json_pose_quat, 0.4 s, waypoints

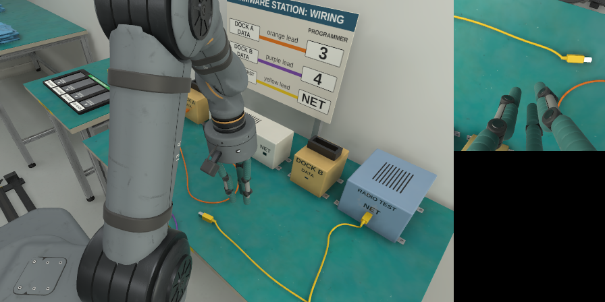R 466 -13 93, 7 -12 -99, -85 51 -12, 23. Base. Camera 113 -318 611, 55 54 -64, 70 -71 0
{"arm": {"position": [0.466, -0.013, 0.093], "rotation": [0.004, -0.489, 0.869, -0.069], "gripper": 0.023}, "base": [0.000, 0.000, 0.000]}

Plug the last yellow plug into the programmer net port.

{"arm": {"position": [0.434, 0.036, 0.091], "rotation": [-0.024, -0.605, 0.793, -0.063]}, "base": [0.000, 0.001, 0.000]}
